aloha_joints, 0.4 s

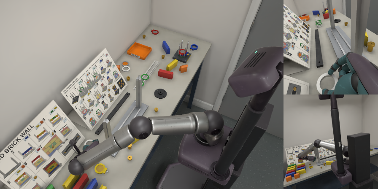R joints -44 77 6 43 129 -96 12, 593 297 52, 63 -33 -71, -47 -89 -1, 22, tips 13 21 124, 17 71 126, 6 45 63, -10 41 57, -22 41 51. Torso joints 688. Base. Camera 12 743 1258, 33 -56 -76, -86 -51 0
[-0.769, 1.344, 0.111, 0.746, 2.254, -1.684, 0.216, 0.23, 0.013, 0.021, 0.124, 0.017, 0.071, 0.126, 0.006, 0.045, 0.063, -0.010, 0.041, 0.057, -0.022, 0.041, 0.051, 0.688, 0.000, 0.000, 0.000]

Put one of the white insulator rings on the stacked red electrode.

[-0.757, 1.109, 0.133, 0.851, 2.222, -1.757, 0.113, 0.08, 0.016, 0.035, 0.121, 0.017, 0.056, 0.122, 0.006, 0.045, 0.063, -0.010, 0.043, 0.055, -0.021, 0.041, 0.051, 0.688, 0.000, 0.000, 0.000]
